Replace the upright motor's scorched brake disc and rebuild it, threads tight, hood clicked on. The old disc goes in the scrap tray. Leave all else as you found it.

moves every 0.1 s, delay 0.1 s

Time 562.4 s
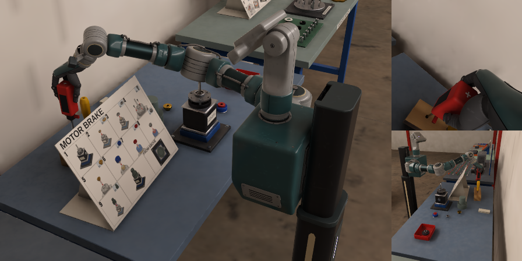C535 R397702585496600496406498533035t519520625i523571626m506570625r490543556l478541551e501678593

R501503498
R501503499
R501503499
R501504499
R501504499
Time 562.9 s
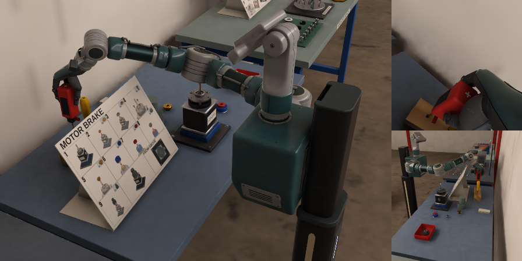C535 R397705585496600496406498533035t519520625i523571626m506570625r490543556l478541551e501680594

R501502499
hold
hold
R500506498
R500514498
R501520498
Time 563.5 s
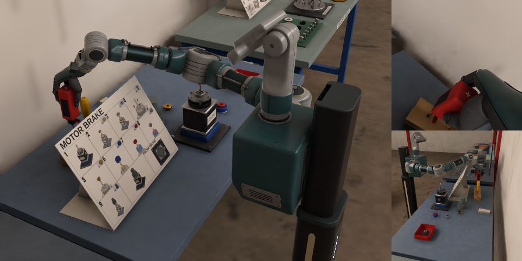C535 R397707585496600496406497533035t519520625i523571626m506570625r490543556l478541551e501681594

R501520499
R501518499
R501515498
R500510498
R500506498
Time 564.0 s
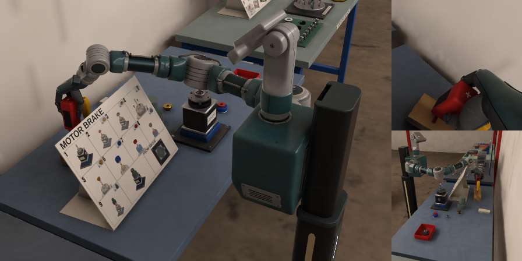C535 R397717585496600496405498533035t519520625i523571626m506570625r490543556l478541551e502687596

hold
hold
hold
R501499499t500524494i499488497m500489496
Rt501500500i500499500m500499500
Rt500499500i500501500m500501500
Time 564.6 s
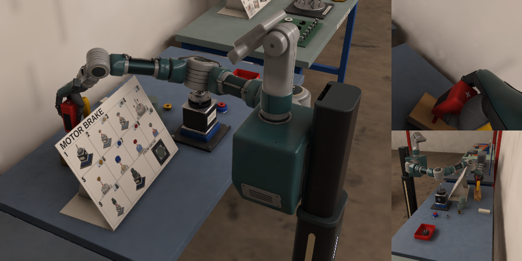C535 R397719585496600496405498533036t519519625i523571626m506570625r490543556l478541551e502688596

Rt500499500i500502500m500502500
Rt500500499i500502500m500502500
Rt500499500i500503500m500503500
Rt498494500i500507500m500507500r500498504l500499501
Rt497491500i500511500m500512500l501498505
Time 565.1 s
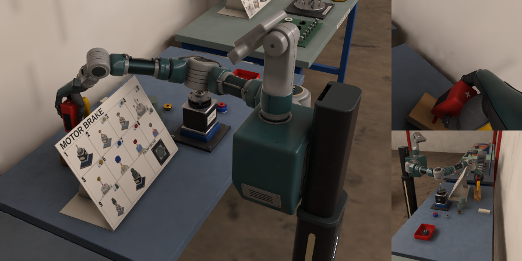C535 R397719585496600496406497533043t520516624i523575626m506574626r490543556l478541551e502688596

Rt497494500i500508500m500508500r500498507
Rt497498500i500503500l500499503
Rt498501500r500499504l500500502
Rr500500502l500500502
R501494499r500500502
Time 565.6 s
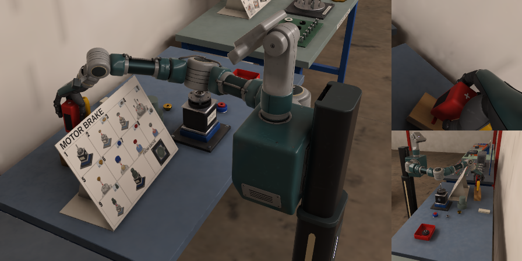C535 R397719585496600496406497533058t515510625i523583626m506583626r490540564l478539557e502688596

R501483499r500500502l500500502
R501469498
R501457497e495475494
R508455505501498500500l501500501
R520464518501494500500
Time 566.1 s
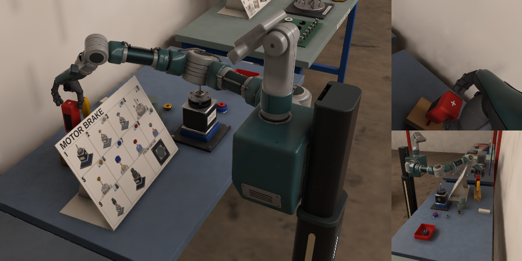C535 R397705585496600496405497532058t515510625i523583626m506583626r490540566l478539559e501682595

R531477531501491500500
R536488537501490499500
R538494538501489499500
R538496538500489499500
R539497538501489500500e534506523
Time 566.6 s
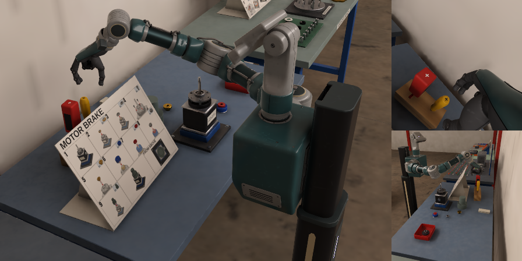C535 R414697603497600497401498516058t515510625i523583626m506583626r490540566l479539559e514679606

R539500538501489500500e534503521
R538507537501489499500
R536516536501490499500
R534524534501490499500
R533527533500490500500
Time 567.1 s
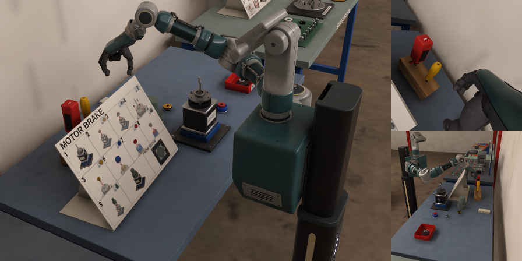C535 R434701623498600498400498497058t515510625i523583626m506583626r490540566l479539559e532684616

R532529532501491500500
R532530532501491499500
R532530531501491499500
R532530532501491499500
R532530532501491500500
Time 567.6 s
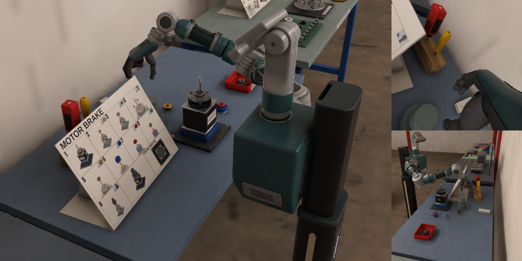C535 R451717640499600499402499480058t515510625i523583626m506583626r490540566l479539559e546692620

R531531531501491500500
R528535529501491500500
R525540525501493499500e506509500
R520544519501494499500
R515545515501496500500
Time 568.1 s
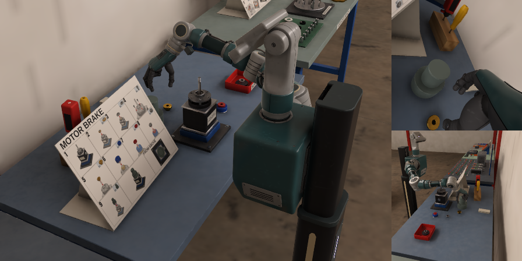C535 R466736656500600500406500465058t515510625i523583626m506583626r490540566l479539559e553697621

R510540509500497500500
R505531504
R501518500
R501507498501500500500
R501500498
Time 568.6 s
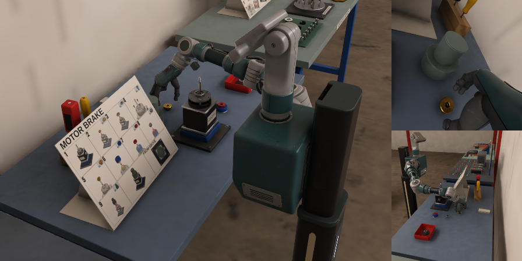C535 R469753660500600500408500462058t515510625i523583626m506583626r490540566l479539559e553704619

hold
hold
R500505498t500505500i500496500m500495500
R501510497
R501513497i500496500m500495500
R501510498t500504499i500498499m500497499
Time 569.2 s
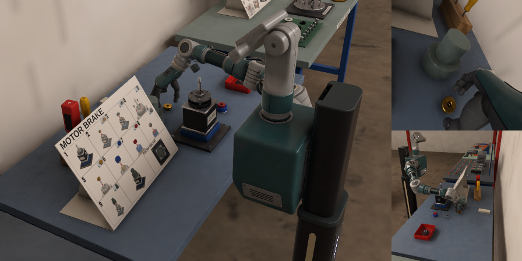C535 R470755659500600500408500462051t515514625i523580626m506579626r490540566l479539559e553705619

R501506498t501516498i500492499m500492498r500500498l500500498
Rt500501500i500498500m500498500r499500500l500499500
Rm500502500l500500501
R500499498t499493501i500503500r500500501l500500501
Rm500502500
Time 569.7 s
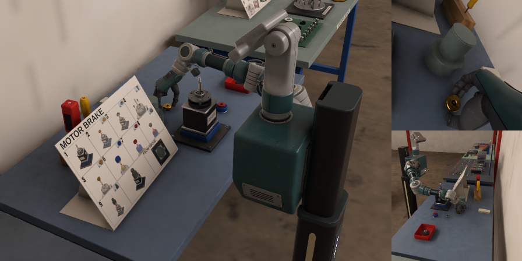C535 R470758659500600500408500462040t516520624i523575626m506575625r490540566l479539559e553706619

hold
Rt500506500i500494500m500495500
Rt500512500i500488500m500489500
Rt500512500i500488500m500488500
Rt500504499i500499500m500499500
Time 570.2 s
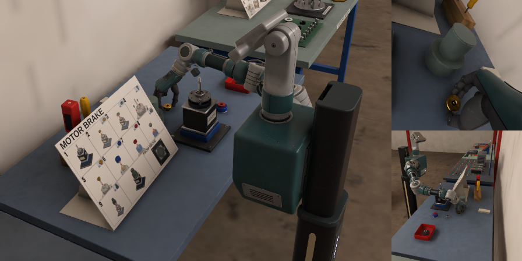C535 R470758659500600500408500462030t515524625i524569626m506570625r490540566l479539560e553706619

Rt501514496i499495498m500497498r500500498l500500498
Rt503525491i498490496m499492496r500500497l501500497
Rt503528490i498485495m499488495r500500497
Rt503523492i498485496m500490496r500500497l501501497
Rt502517495i499486497m500491497r500500497
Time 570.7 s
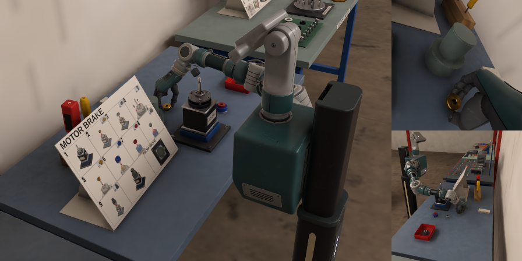C535 R470758659500600500408500462025t515529623i523570625m506567624r490540563l479539557e553706619

Rt502518495r500500497l500500498
Rm500492498r500500497l500500498
Rl500500498
Ri498488497r500501497l500501498
R501493499
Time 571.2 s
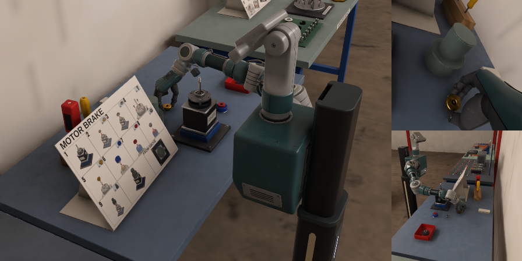C535 R470758659500600500408500462026t515527624i524569625m506566624r490540559l479540553e553706619

R501484498
R503472495r499501499l500501499
R508461489e516486505
R513455482t503523493i498486496m500492497r500501499l500501499e525483506
R518456476t503526491i498485495m500490496r500502499
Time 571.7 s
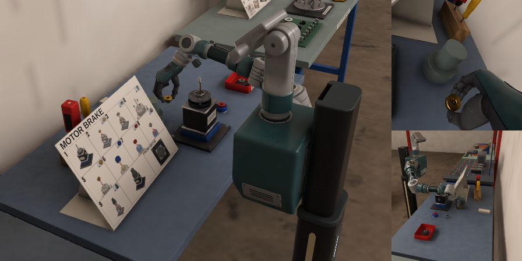C535 R471745657500600500408500462026t515527624i524569625m506567624r490541557l478541551e557703620

R519458472t504529490i498483495m500489496
R520459471
R520459471t504528489i497483495
R520459472499499500500
R520459472
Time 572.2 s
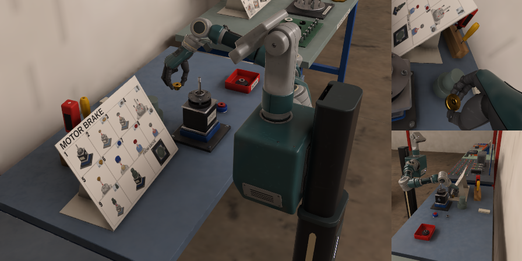C535 R481724643500600501408500462025t515528624i524569625m507566624r490543556l478542551e573695622

R520459472
R520458471
R520458471
R521463470500499499500
R522472469
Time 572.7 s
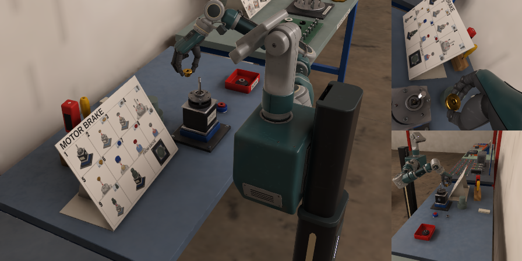C535 R492702628500600500408500461025t515528624i524569625m507567624r490543556l478542551e583689621

R520485471
R516496477
R510502485
R505502493
hold
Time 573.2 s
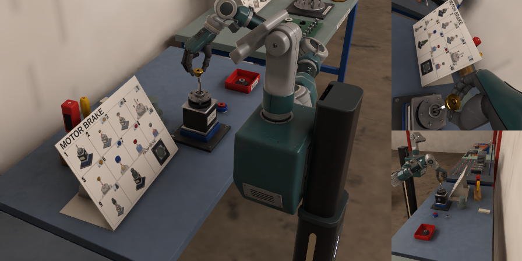C535 R500697617500600500408500460025t515528624i524569625m507567624r490543556l478542551e592685618

R500499499
hold
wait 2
R502499499
R503500499
R502502499
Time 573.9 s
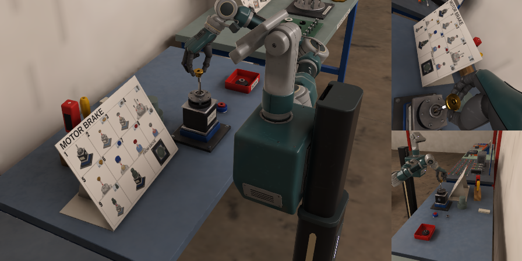C535 R500697617500600500408500460025t515528624i524569625m507567624r490543556l478542551e592685618

R501504499
R500504499
R500504498
R500504498
R500504498
